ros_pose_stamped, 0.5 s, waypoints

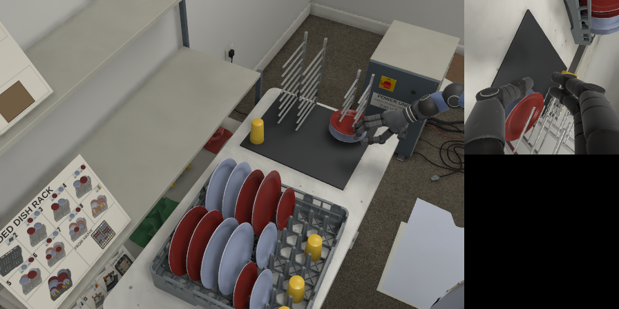R 847 -302 872, 40 66 -64, 28 58 77, 31, tips 0 -28 176, 15 26 178, -15 26 178. Base. Camera -47 712 2219, 59 -30 -75, -47 -88 -1
pose: {position: {x: 0.8469, y: -0.3019, z: 0.8722}, orientation: {x: 0.215, y: 0.880, z: 0.404, w: 0.127}}
gripper: {position: 0.0313}
thumb: {thumb_x: 0.0000, thumb_y: -0.0276, thumb_z: 0.1764}
index: {index_x: 0.0152, index_y: 0.0263, index_z: 0.1782}
middle: {middle_x: -0.0152, middle_y: 0.0262, middle_z: 0.1779}
base: {forward: 0.0000, left: 0.0000, turn_left: 0.000}

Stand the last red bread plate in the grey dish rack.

pose: {position: {x: 0.8762, y: -0.3982, z: 0.8392}, orientation: {x: 0.449, y: 0.722, z: 0.447, w: 0.277}}
gripper: {position: 0.0314}
index: {index_x: 0.0152, index_y: 0.0261, index_z: 0.1781}
middle: {middle_x: -0.0152, middle_y: 0.0263, middle_z: 0.1778}
base: {forward: 0.0001, left: 0.0000, turn_left: 0.000}
